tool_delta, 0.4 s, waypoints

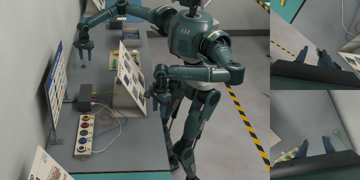R -318 991 1853, 0 100 -1, -95 0 32, 48. L 112 905 1174, -1 100 -1, -52 0 85, 48. Base. Camera 1951, 0 56 83, 100 0 0

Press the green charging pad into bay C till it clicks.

R432556506500499455500 L500500500500500500500
